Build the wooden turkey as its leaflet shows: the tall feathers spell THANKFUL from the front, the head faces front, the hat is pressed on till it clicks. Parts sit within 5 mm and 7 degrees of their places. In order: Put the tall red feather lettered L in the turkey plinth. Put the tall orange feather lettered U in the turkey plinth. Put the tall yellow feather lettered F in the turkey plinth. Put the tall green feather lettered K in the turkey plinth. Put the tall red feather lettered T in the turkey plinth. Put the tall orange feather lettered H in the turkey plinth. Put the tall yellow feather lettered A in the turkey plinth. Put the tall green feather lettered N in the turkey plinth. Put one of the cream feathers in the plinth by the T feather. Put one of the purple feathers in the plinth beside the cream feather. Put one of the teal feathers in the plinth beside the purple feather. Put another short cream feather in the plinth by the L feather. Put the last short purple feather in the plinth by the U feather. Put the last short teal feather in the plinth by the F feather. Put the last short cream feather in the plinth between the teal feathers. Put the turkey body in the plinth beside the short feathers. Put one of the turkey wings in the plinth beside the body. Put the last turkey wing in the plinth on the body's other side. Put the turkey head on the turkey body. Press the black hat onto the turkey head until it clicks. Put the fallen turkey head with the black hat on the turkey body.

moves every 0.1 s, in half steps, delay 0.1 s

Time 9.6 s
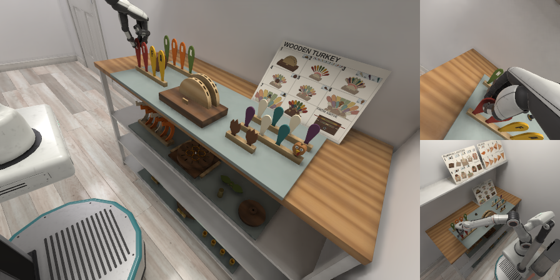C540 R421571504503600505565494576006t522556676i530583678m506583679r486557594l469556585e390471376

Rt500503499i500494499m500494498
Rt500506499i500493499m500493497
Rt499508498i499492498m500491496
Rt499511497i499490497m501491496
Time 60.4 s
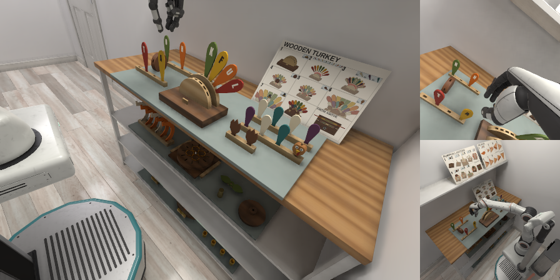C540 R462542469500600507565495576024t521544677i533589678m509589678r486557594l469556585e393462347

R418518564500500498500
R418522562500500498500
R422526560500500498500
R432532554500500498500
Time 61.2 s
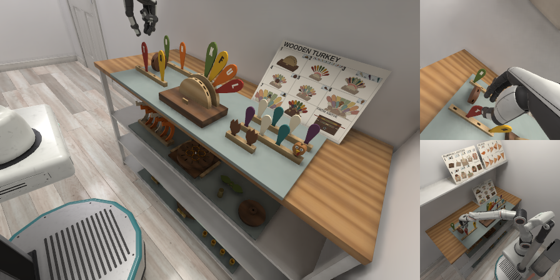C540 R434555493503600504565494576024t521544677i533589678m509589678r486557594l469556585e392465363

hold
hold
hold
hold
hold
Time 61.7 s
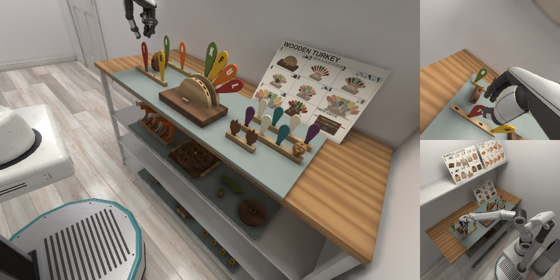C540 R433557493503600505565494576024t521544677i533589678m509589678r486557594l469556585e392466364

hold
R502496496
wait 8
R500516498
R500534498
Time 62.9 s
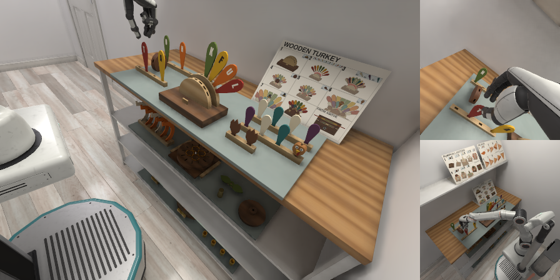C540 R434556493503600505565494576024t521544677i533589678m509589678r486557594l469556585e392466363

R500548496
R500548496
R500544496
R500536496
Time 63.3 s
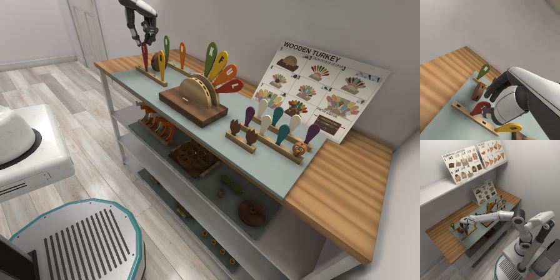C540 R434566493503600505565494576024t521544677i533589678m509589678r486557594l469556585e393467366

R500518498
hold
hold
hold
Rt501511500i497495500m498495501
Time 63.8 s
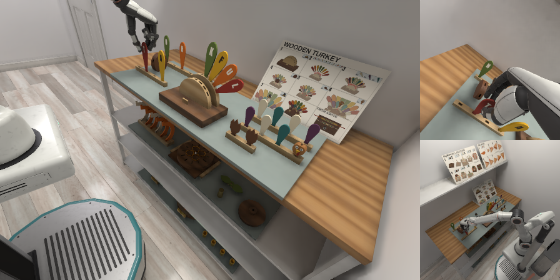C540 R434571493503600505565494576024t521544677i533589678m509589678r486557594l469556585e393467368

hold
Rt501512499i498495500m498495501
Rt501507499i499495500m499494500
Ri500495500m499493499
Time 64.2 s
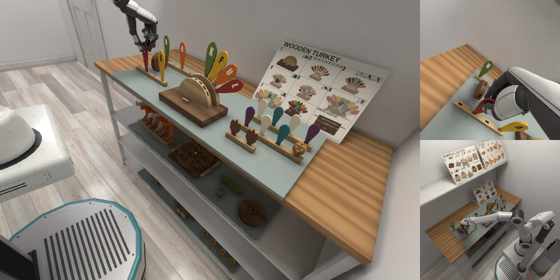C540 R434571493503600505565494576007t522555677i531584678m506584679r486557594l469556585e393467368

Rt500502499i499494499
Rt500503499i499492498m500494498
Rt499506497i499492497m500493497
Rt499508497m500492496
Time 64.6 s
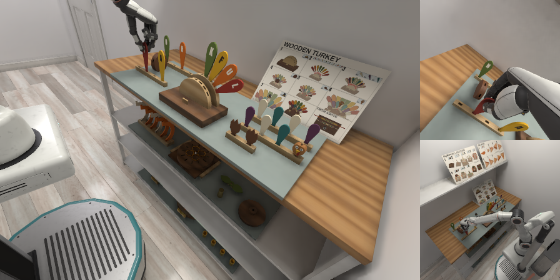C540 R434571493503600505565494576002t523556677i530580678m506579679r486557594l469556585e393467368

Rt499510496i500494498m500492496
Rt500514495
Rt500516495m501494497
R500496496
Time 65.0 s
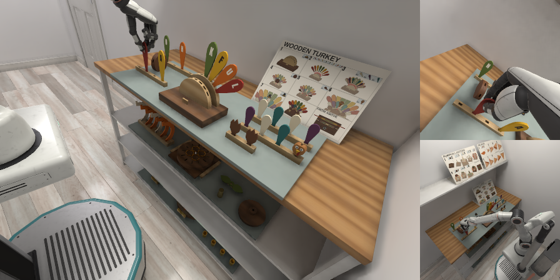C540 R434571493503600505565494576001t522556676i530579678m505576678r486557594l469556585e393467368

R500482496
R500464496
R502452498498498498500
R510450500496498496500
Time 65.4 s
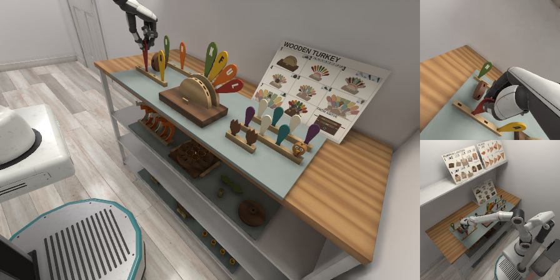C540 R434566493503600505565494576001t522556676i530580678m506577678r486557594l469556585e393466366

R532458506490500488500
R552466512484502480500
R560480510478500476500
R560488502476500474500
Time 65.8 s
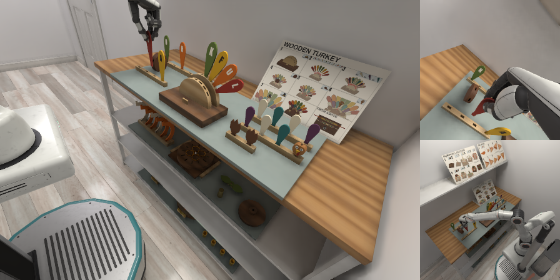C540 R440558494511599498564494576001t522556676i530580678m506577678r486557594l469556585e394468369

R554492494476500472500
R548492488476500470500
R542494482476500470500
R540494476476500472500
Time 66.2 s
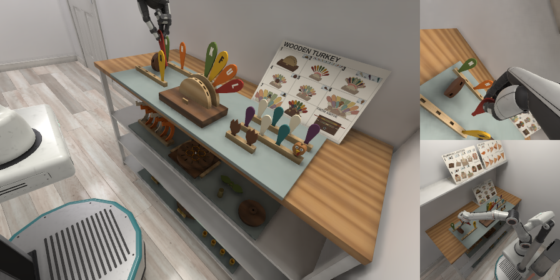C540 R455556492532592478564496577001t522557676i530580678m506577678r486557594l469556585e395473379

R536496472476500472500
R532496468476500470500
R524496460474500470500
R518498452474500472500
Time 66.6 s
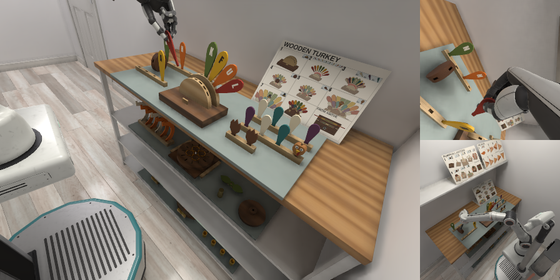C540 R463555486547581465563497578001t522557676i530580678m506577678r486557594l469556585e395474381

R518504444478500474500
R520512444482500478500
R520518454488500488500
R518520468
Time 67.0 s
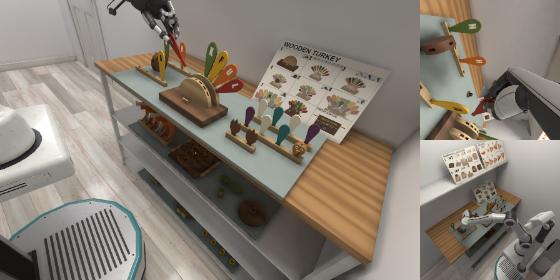C540 R468555474561564453563498578000t522557676i530580678m506577678r486557594l469556585e394474380

R512512484498500498500
hold
hold
hold
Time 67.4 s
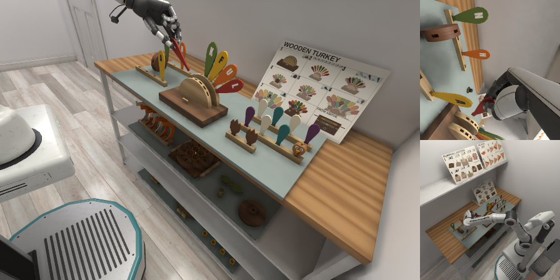C540 R470558471562562451563498578000t522557676i530580678m506577678r486557594l469556585e394473380

hold
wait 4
R500504488498498504500
R498510478496494508500
R500512474496490508500
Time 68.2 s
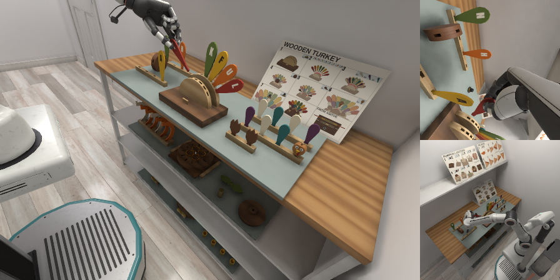C540 R470559469561562451562501579000t522557676i530580678m506577678r486557594l469556585e394473379

R502512476498492506500
R508512480498496504500
R512512484
R514512484500500502500
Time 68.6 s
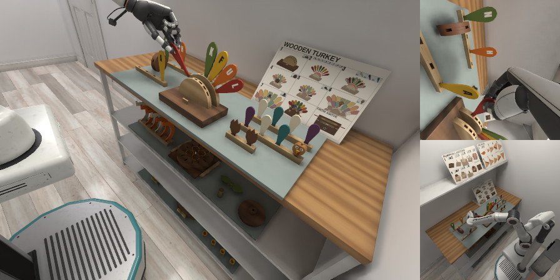C540 R471562465562563453557505582000t522557676i530580678m506577678r486557594l469556585e395471375

R514514484
R516514482
R516514482
R510508488
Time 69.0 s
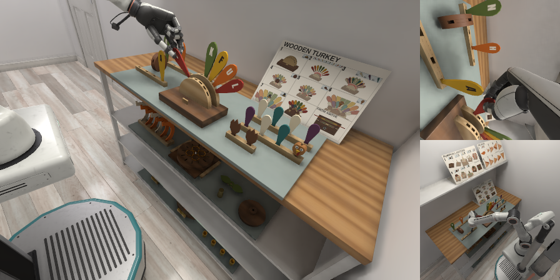C540 R475566462561564453558505582001t522557676i530580678m506577678r486557594l469556585e396471374

hold
hold
Rt498502499i500495498m500501500
Rt499501500i500498500m501500500
Rt500499500i500501500m500500499
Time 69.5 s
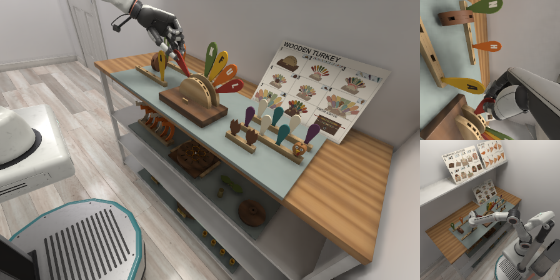C540 R475566461561564453558505582001t522556676i530580678m505577678r486557594l469556585e396471374

Ri500502500m499500500
Rt500499500i500503500m499501500
Rt500498500i499503500m500502500
Rt500494500i500505500m500506500
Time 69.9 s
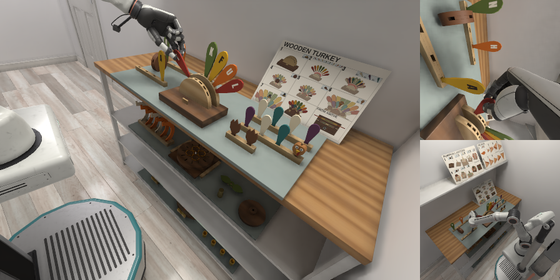C540 R475566461561564453558505582004t522554677i530582678m505579678r486557594l469556585e396471374

R498496498t500490500i501507500m502509500
R488486508i503505500m503508500
R476474518t499495500
R468464528i502501500
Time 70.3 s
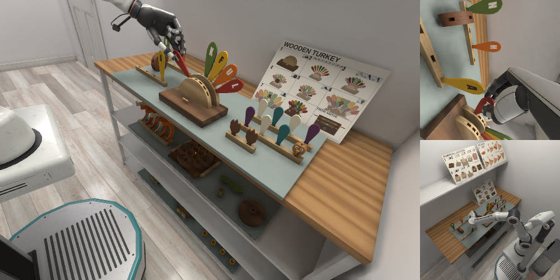C540 R474565462561564453557505582021t522546677i531588678m507587678r486557594l469556585e396471374

R466458532502500502500m501501500
R474446544508502508500
R486438554514502514500
R502442558520502520500
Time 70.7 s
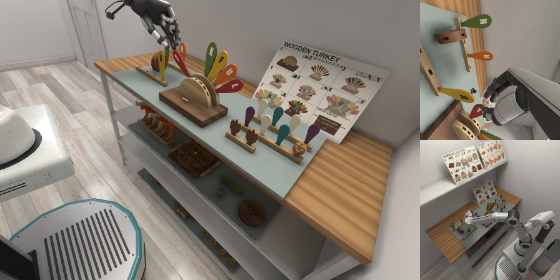C540 R468557470559566454558504582024t521544677i533589678m509589678r486557594l469556585e394471376

R516452556524504526500
R522462556528504528500
R522472556528504526500
R522478556528502526500
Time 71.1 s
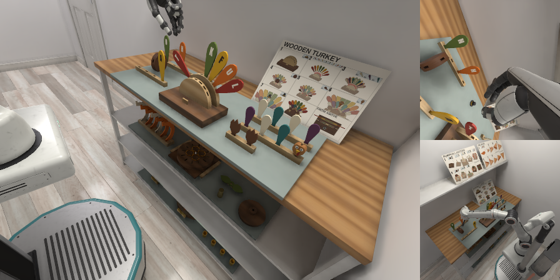C540 R469547486543584467560501580024t521544677i533589678m509589678r486557594l469556585e399474380

R520484556528502526500
R522490554528504526500
R522494556530504526500
R522502556530504526500
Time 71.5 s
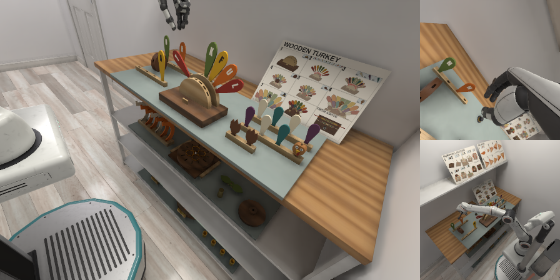C540 R472545500525595483562498579024t521544677i533589678m509589678r486557594l469556585e405478384

R522514552528504526500
R520532546526502524500
R516546538522502520500
R510546520514502512500
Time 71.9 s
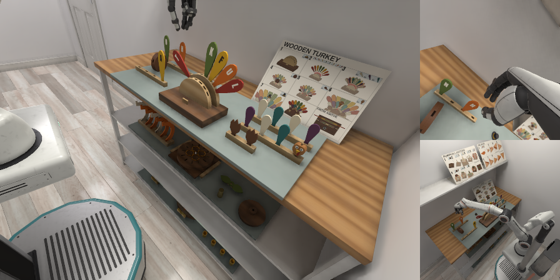C540 R475548511508600498564496577024t521544677i533589678m509589678r486557594l469556585e410483388

R506538506
R502522498
hold
hold
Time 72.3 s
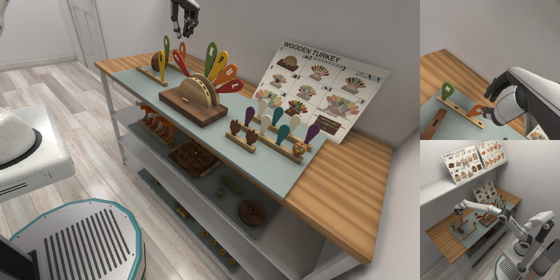C540 R476557515503600504565495576024t521544677i533589678m509589678r486557594l469556585e412485390

hold
hold
hold
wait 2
R500516496502500500500
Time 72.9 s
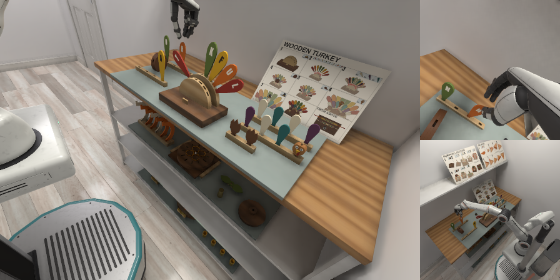C540 R476557515503600504565495576024t521544677i533589678m509589678r486557594l469556585e412485390

R498534496
R498546498
R498548498
R500544496
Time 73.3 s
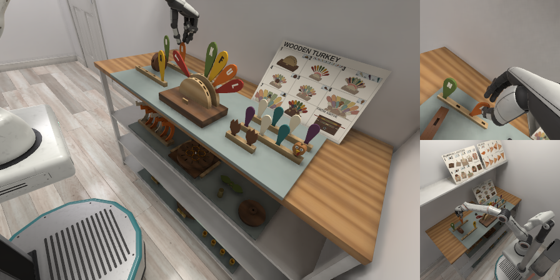C540 R476565515503600505565494576024t521544677i533589678m509589678r486557594l469556585e412485390

R500536496
R500518496
hold
R500496498
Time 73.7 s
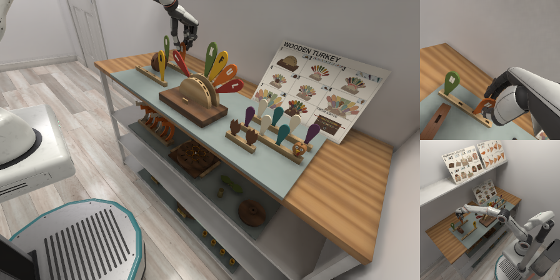C540 R476571514503600505565494576024t521544677i533589678m509589678r486557594l469556585e413486391

hold
Rt501509500i497495500m498495501
hold
Rt501510500m498495501
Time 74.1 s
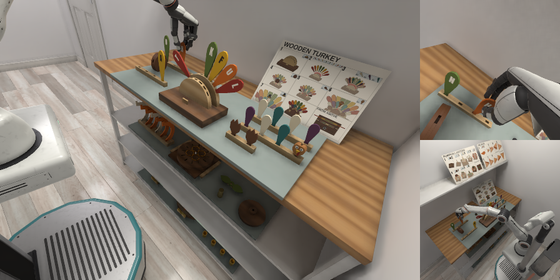C540 R476571515503600505565494576018t522548677i532587678m508587679r486557594l469556585e413486391

Rt501508499i499495500m498494500
Ri500495499m499493499
Ri500494499
Rt500503499i500492498m500496498
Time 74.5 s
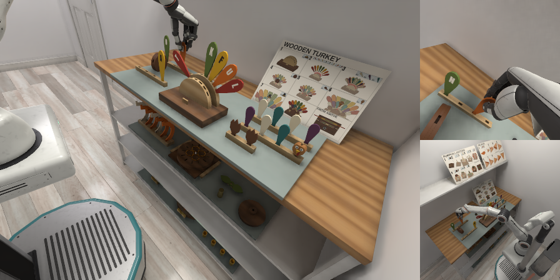C540 R476571515503600505565494576003t523556676i530582678m506580679r486557594l469556585e413486391

Rt499506499i499494499m500494498
Rt499508498i499493498m500493497
Rt499511497i499492497m500492497
Rt499514496i499490496
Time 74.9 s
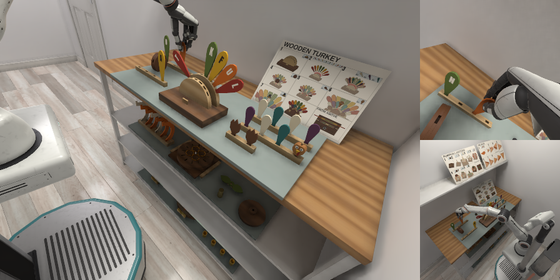C540 R476571515503600505565494576001t522556677i530579678m505577678r486557594l469556585e413486391

Rt500516495i499489496m501493497
hold
R500496496
R500482496
R500466496
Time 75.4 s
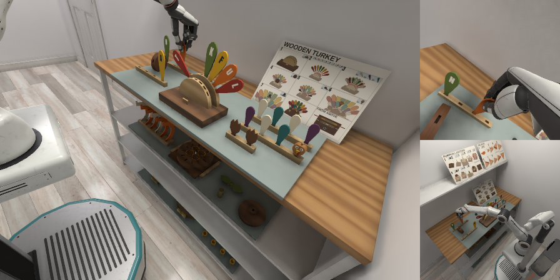C540 R476570515503600505565494576001t522556677i530579678m506577678r486557594l469556585e413486391

R500452496
R504448494498500498500
R516444486490500490500
R524446474484500482500
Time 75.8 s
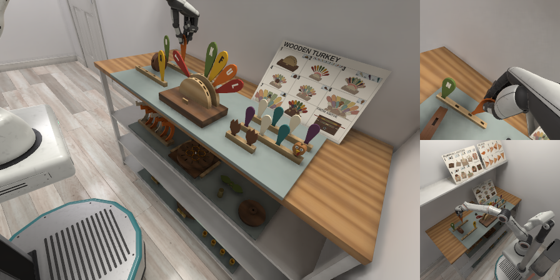C540 R478560513506600502565494576001t522556677i530579678m506577678r486557594l469556585e412485390

R522452456480500478500
R516460436476500476500
R506464422474500474500
R498464414474500472500
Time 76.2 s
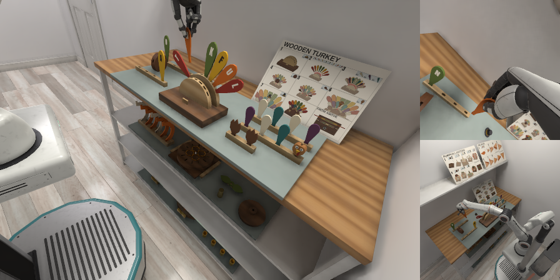C540 R482552503521597489564495577001t522556677i530579678m506577678r486557594l469556585e410482387

R490466408476500472500
R484470404476500476500
R476474404476500478500
R474478404478500480500
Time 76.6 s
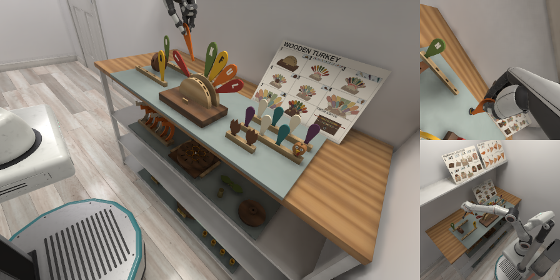C540 R480544480540587472563496578001t522556677i530579678m506577678r486557594l469556585e400470373

R478492414482502486500
R488506426486502490500
R500518448490502494500
R508522466
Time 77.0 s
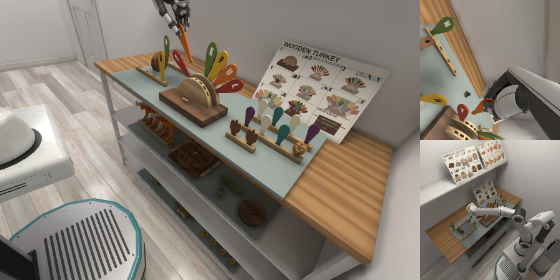C540 R477543465547581465563497578001t522556677i530579678m506577678r486557594l469556585e396466364

R508516484
R504506492
R500498496498500500500
hold
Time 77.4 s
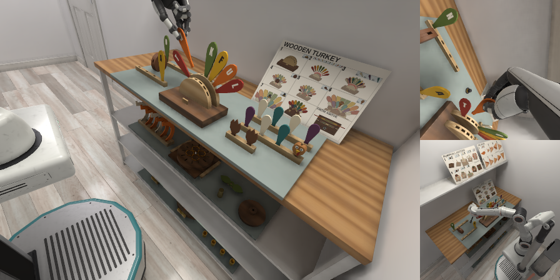C540 R479546463548580463563498578001t522556677i530579678m506577678r486557594l469556585e396466363

hold
hold
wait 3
R500508488
R500518478498498502500
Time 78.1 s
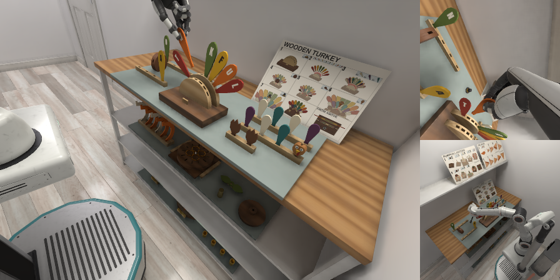C540 R479546463548580463563498578001t522556677i530579678m506577678r486557594l469556585e396466363

R502522476
R504518480498498502500
R506516486
R508514490
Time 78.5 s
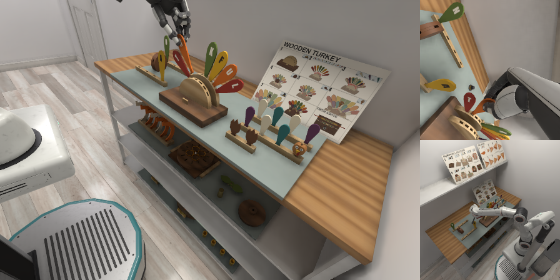C540 R479552458547580462562500578001t522556677i530579678m506577678r486557594l469556585e396465361

R510516488
R510518486
R512518486
R510516488
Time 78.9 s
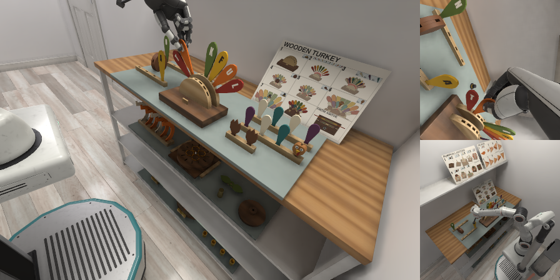C540 R481555456547580462562501578001t522556677i530579678m506577678r486557594l469556585e397465362

R506510492
hold
hold
Rt499502499i500496499m500500499
Rt500501500i500499500m500500499
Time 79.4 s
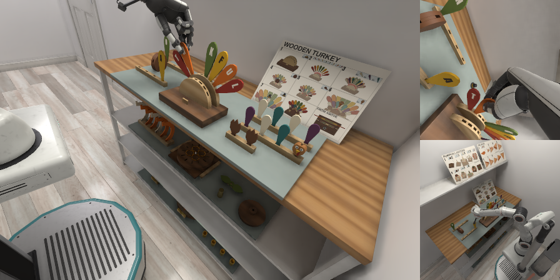C540 R482557456547580462562500578001t522556677i530579678m506577678r486557594l469556585e397465362

Rt500499500i500501500m500501500
hold
Rt500499499i500502499m500502500
Rt500498500i499502500m500502500
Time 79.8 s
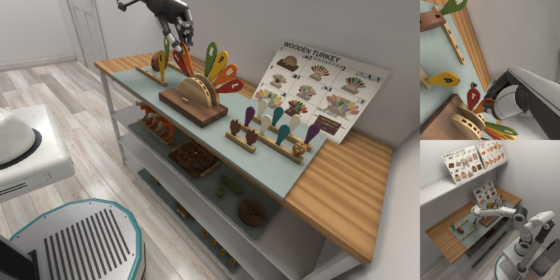C540 R482557456547580462562501578004t522554677i530580678m506579678r486557594l469556585e397465362

R500498496t500493500i500506500m500506500
R498494498t500490500i502510500m501509500
R492482504i503507500m502508500
R482466514i503503500m502505500
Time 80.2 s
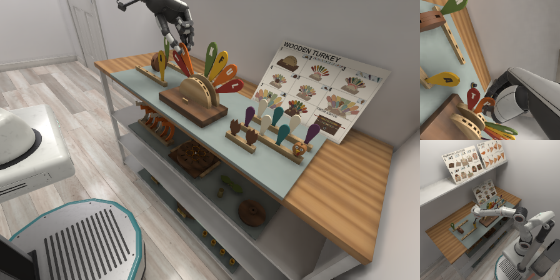C540 R482557456547580462562501578019t522546677i530588678m506586678r486557594l469556585e397465362

R474454520i502500500m502502500
R470450522502500502500
R464456522510500510500t499500500i501500500
R462470522518502520500
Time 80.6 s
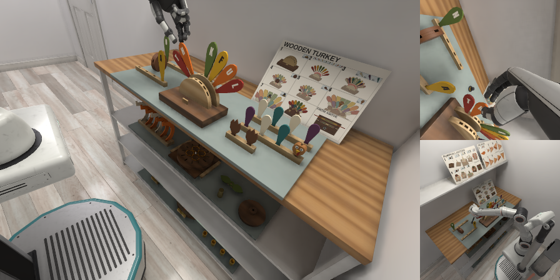C540 R476548461546581464562500579024t522543677i533589678m509589678r486557594l469556585e396465361

R464486516524502524500
R468498510526502526500
R470504508526500528500
R472508508526500528500
